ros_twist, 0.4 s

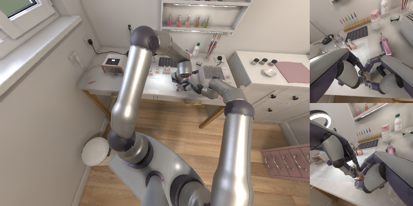R 562 215 32, -48 69 -54, 82 57 0, 26, tips 17 30 137, 24 73 138, 6 73 137, -11 28 71. L 558 223 65, 3 -20 -98, -58 -80 15, 0, tips 14 -37 136, 23 -63 138, 5 -33 83, -11 -28 70. Camera 24 41 678, 41 31 -86, 61 -79 0

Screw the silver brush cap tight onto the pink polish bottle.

right_twist: {linear: {x: 0.000, y: 0.000, z: 0.000}, angular: {x: 0.00, y: 0.00, z: 0.00}}
right_gripper: {position: 0.012}
right_thumb: {thumb_x: 0.001, thumb_y: -0.008, thumb_z: 0.003}
right_index: {index_x: 0.000, index_y: 0.005, index_z: 0.001}
right_middle: {middle_x: 0.000, middle_y: 0.004, middle_z: 0.003}
right_ring: {ring_x: 0.000, ring_y: 0.000, ring_z: 0.000}
left_twist: {linear: {x: 0.000, y: -0.001, z: 0.001}, angular: {x: -0.01, y: -0.01, z: -0.13}}
left_gripper: {position: 0.000}
left_thumb: {thumb_x: 0.000, thumb_y: 0.000, thumb_z: 0.000}
left_index: {index_x: 0.000, index_y: 0.000, index_z: 0.000}
left_middle: {middle_x: 0.000, middle_y: 0.001, middle_z: -0.005}
left_ring: {ring_x: 0.000, ring_y: 0.000, ring_z: 0.000}
